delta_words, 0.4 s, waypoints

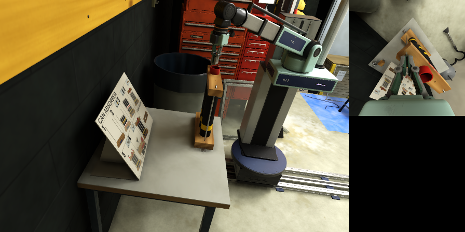R 232 384 1110, 0 100 0, 70 0 -72, 3. Camera 731, 5 54 84, 100 -9 0

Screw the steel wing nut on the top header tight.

R right 1 up 4 cw 5 open 15
